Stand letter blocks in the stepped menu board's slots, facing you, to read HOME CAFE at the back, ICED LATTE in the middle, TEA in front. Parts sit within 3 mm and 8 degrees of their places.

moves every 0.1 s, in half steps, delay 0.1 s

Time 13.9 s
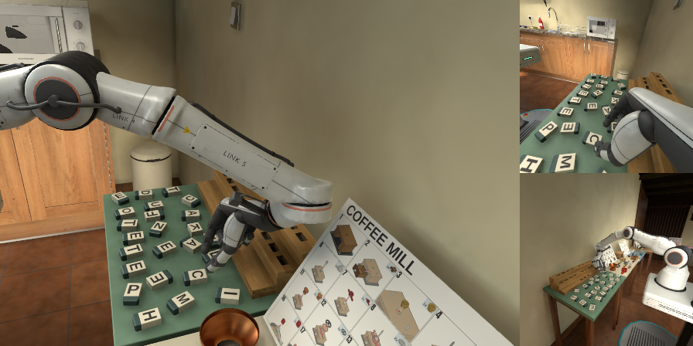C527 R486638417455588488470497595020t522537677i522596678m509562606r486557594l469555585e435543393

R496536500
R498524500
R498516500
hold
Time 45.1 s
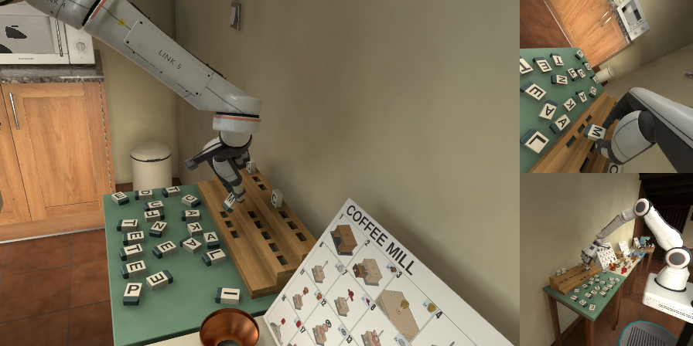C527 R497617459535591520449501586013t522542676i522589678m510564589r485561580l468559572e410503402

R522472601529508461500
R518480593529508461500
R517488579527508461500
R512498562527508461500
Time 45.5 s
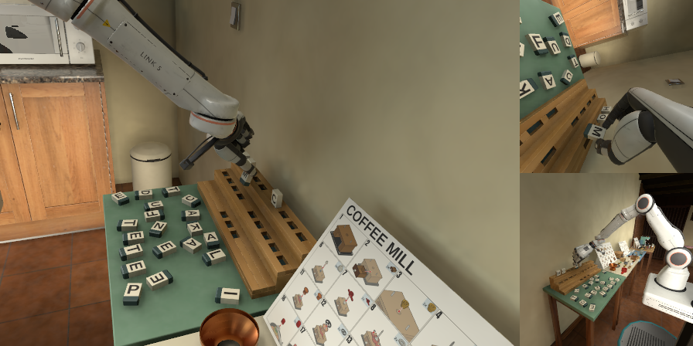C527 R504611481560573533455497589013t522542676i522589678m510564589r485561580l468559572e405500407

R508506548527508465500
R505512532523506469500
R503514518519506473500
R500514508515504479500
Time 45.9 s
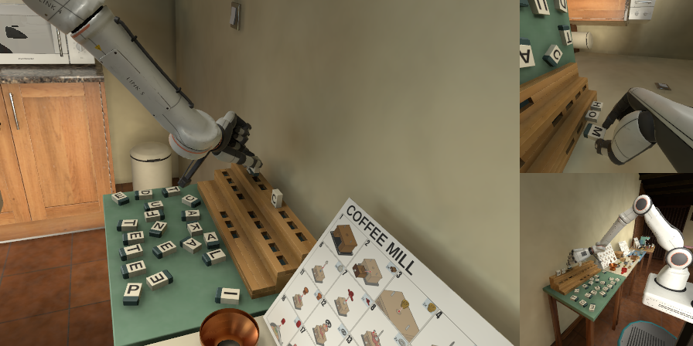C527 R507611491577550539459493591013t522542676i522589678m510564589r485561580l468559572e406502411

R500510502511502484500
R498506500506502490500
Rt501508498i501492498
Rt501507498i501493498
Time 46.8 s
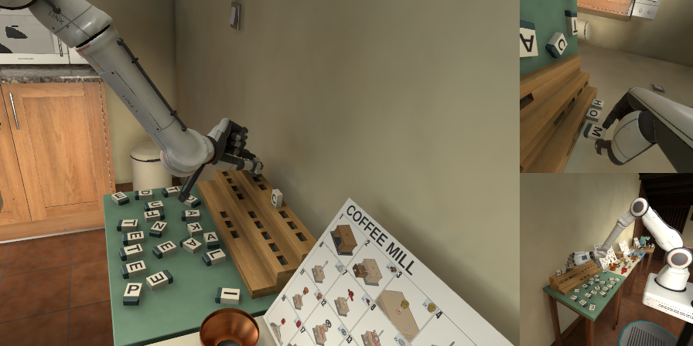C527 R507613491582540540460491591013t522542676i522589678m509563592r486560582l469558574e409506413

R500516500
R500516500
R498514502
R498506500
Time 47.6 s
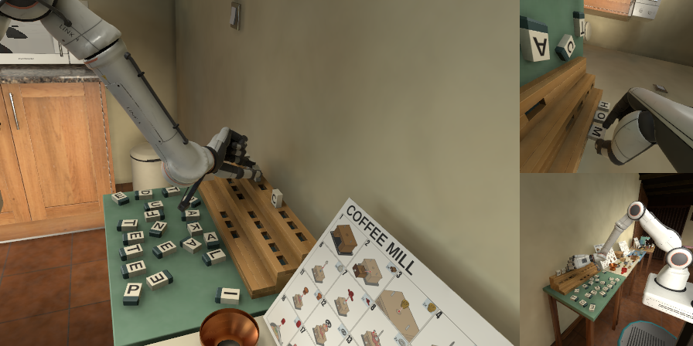C527 R507619492582540541460489591013t522542676i522589678m509562594r486559584l469558576e412509415

R500500498t500501500i500499500
Rt500499500i500501500m500500499
R498500496t500498500i500501500m500500499
R496498494t500498500i500502500
R494496492t500497500
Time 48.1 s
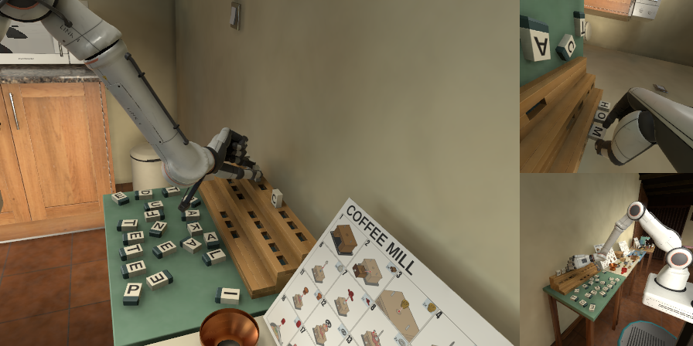C527 R507619492582540541460489591014t521541676i522591678m509562593r486559584l469558576e412509415

R486492489i499503500
R479488485500502500500i499503500m500500503r500499503l500499502
R485480477504512504500i500503500m500500507r500498504l501498504
R499472470510522508500r500497505l501498504
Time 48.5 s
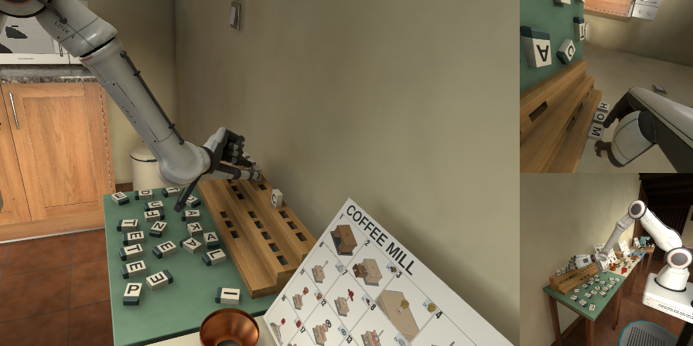C527 R504618490582540540460489591018t521538676i521594678m509562594r486559584l469557576e411507413

R514468456515536515500m500500507r500498505l501498504
R524468443519548519500m500499505r500500503l501500502
R527470429523556521500m500500503r500500503l501500503
R525476415527562523500m500501503r500500503
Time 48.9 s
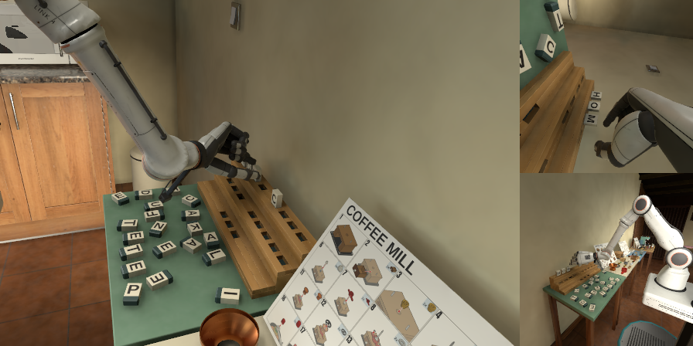C527 R507612480586545524486476596019t521538676i522596678m509561602r486557590l470555581e405501412

R516486407529564525500r500500503l500500502
R508494402529564525500l500500502
R494502402529564525500
R484508401529564525500
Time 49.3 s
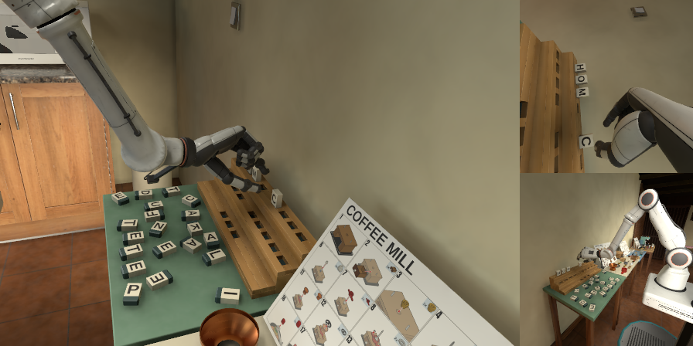C527 R511610459580560497535457583020t521538676i522596678m509562605r486557594l470555584e398496410

R472516401531566525500
R462522402531564525500
R447526408531562523500
R439528412533564523500
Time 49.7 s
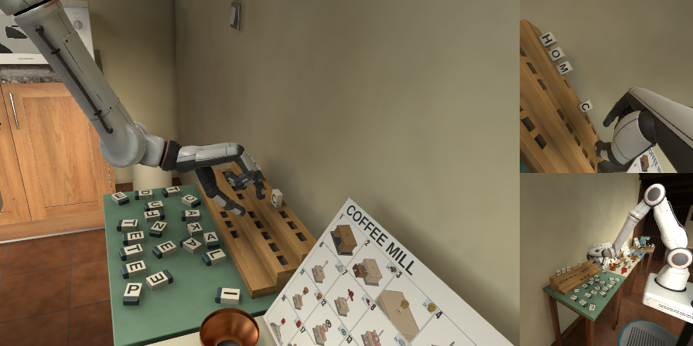C527 R504614437561577482575452546020t521538676i522596678m509562605r486557594l470555585e391491408

R429534417533564523500
R423536425533564521500
R414538435533564521500
R408540442533564521500
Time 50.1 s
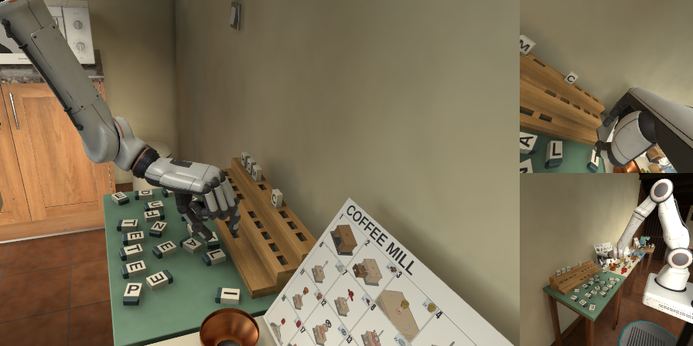C527 R488622419538591483591460494020t521538676i522596678m509562605r486557594l470555585e385488407

R406542452531562519500
R401542460533562519500
R415534471527554517500
R429530479524544513500
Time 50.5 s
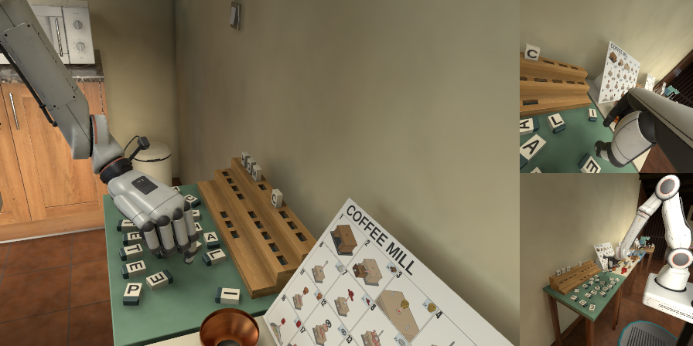C527 R467632409520598496581481444020t521538676i522596678m509562605r486557594l470555585e379485405

R448526488516532511500
R466520493510522508500
R484512497
hold
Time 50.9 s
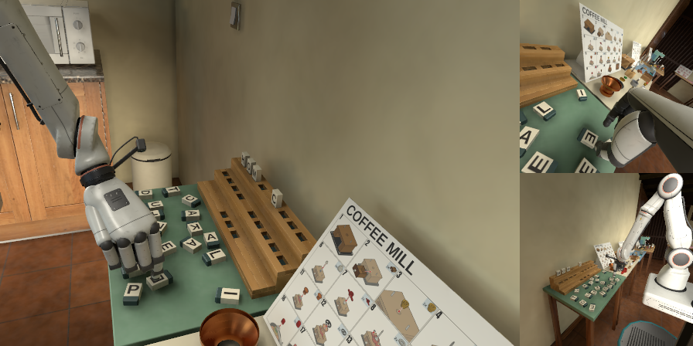C527 R455637407514599506564495423020t521538676i522596678m509562605r486557594l470555585e378485405

R500500500500500502500
hold
R500502500
R504518504
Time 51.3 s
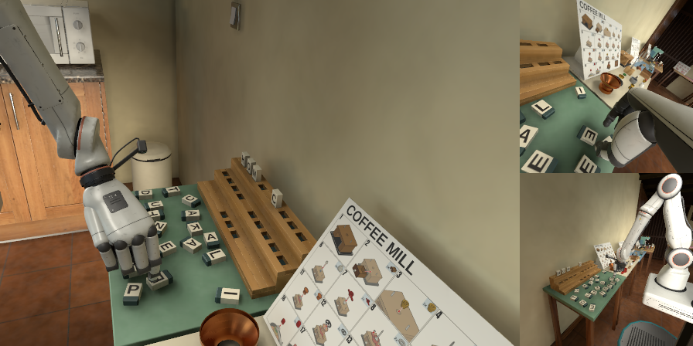C527 R454638407513599506563496422020t521538676i522596678m509562605r486557594l470555585e378485405

R508534506
R506538504
R502532502
R498524500
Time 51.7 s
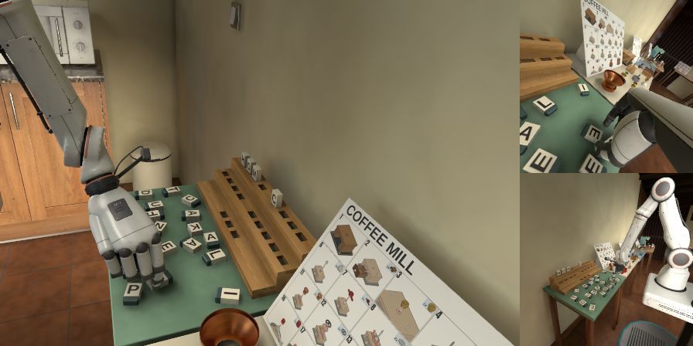C527 R455644408513599506563496422020t521538676i522596678m509562605r486557594l470555585e385488409

R498516498
hold
hold
hold
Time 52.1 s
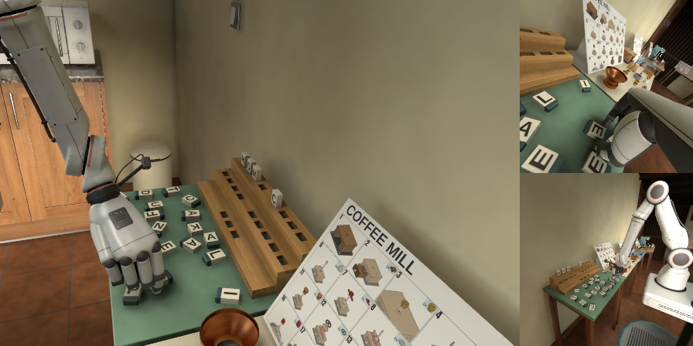C527 R455648408513599506563496423020t521538676i522596678m509562605r486557594l470555585e389490410

R498500500
hold
Rt500502500i500496499
Rt500504501i500494500
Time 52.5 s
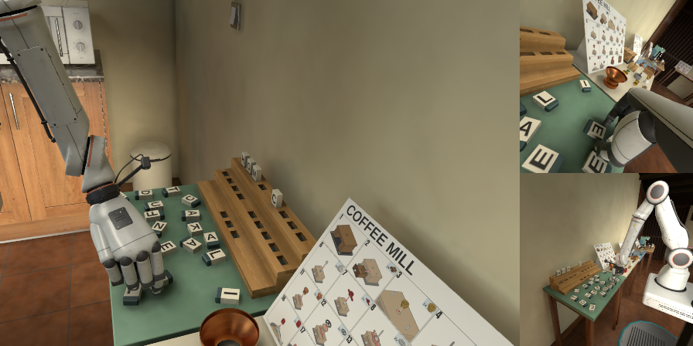C527 R455648408513599506563496423020t521538676i522596678m509562605r486557594l470555585e389490411

Rt500504500
Rt500504500i500496500
Rt500505500i500494500
Rt500501499i500497499
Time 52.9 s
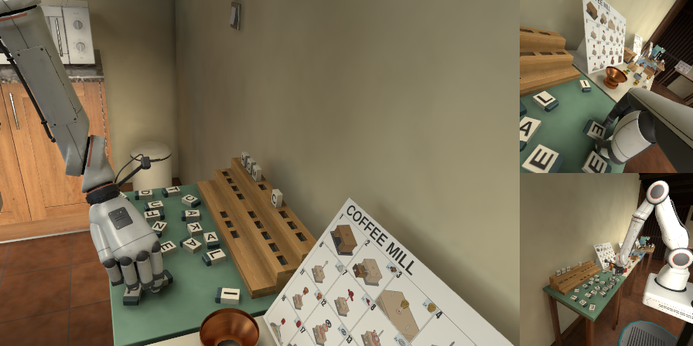C527 R455648408513599506563496423013t521542677i522591678m509562605r486557594l470555585e389490411

Rt501504498i501494498m500500499r500500498l501501498
Rt501508497i501491497m500499495r500500496l501501496
R500496500498500500500t501511498i501491498r500500496
R504484506494496498500m500500495r500500496l501501496
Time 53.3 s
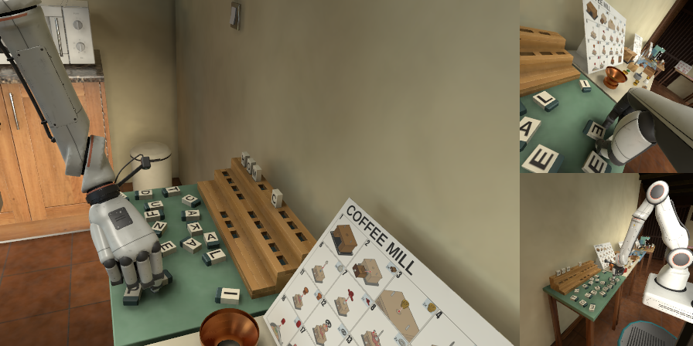C527 R455648408513599506563496422012t521542676i522588678m509562602r486557591l470556582e389490411

R509472514490488494500m500500495r500500496l501501496
R517466529482478487500r500500496
R524460541473470481500i501490497m500500496r500501496l500501497
R534454557463460475500t500509498m500500496r500501496l500501497
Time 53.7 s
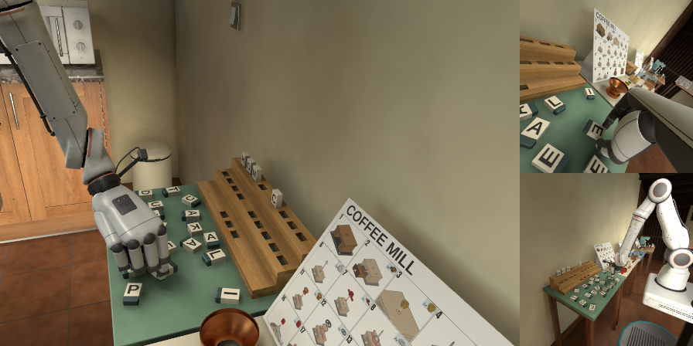C527 R458642412519598497571484432011t521543676i522589678m510562597r486557586l470557578e386489412

R539452568455450470500
R545450576453446468500m500500496r500501496l500501497
R551450582453446466500
R557448586453446466500i501491498m499501497r499501497l500501498
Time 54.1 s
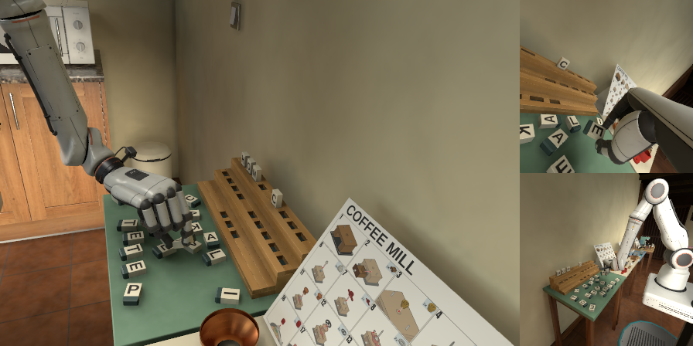C527 R469630426544587477582451471012t521542677i522588678m510562592r486558582l470558574e386493422

R559448590453444466500m499502498r499502498
R561448590453444466500
R563450588453444466500
R563452584455444468500
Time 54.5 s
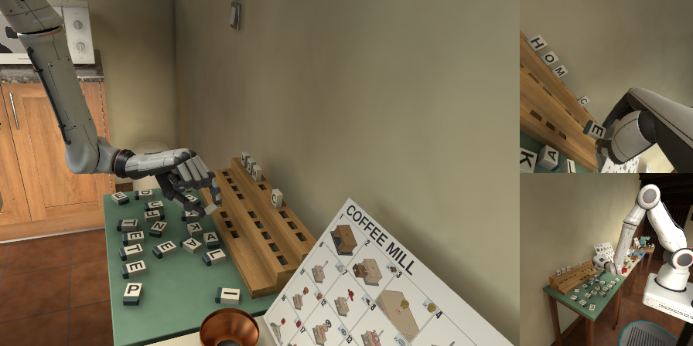C527 R484618445572563472569432525013t521542677i522589678m509564589r486560580l469559573e391499429

R561456578457446468500
R557458574457446468500
R555462568457444468500
R550468558457446470500
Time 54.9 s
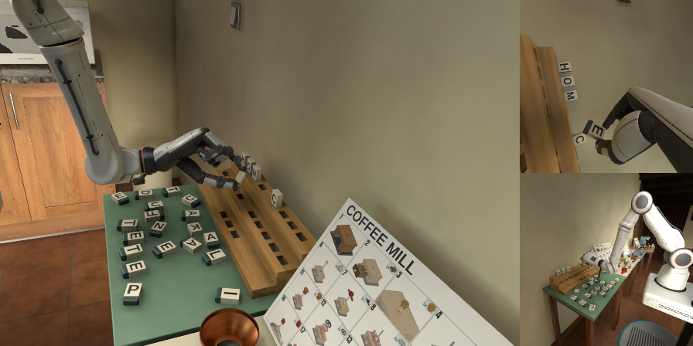C527 R498607463592537486536438569013t521542677i522589678m509564589r486560580l469559573e399503427

R544474548457446470500
R537478539459448472500
R531486527461450475500
R523490519463452477500
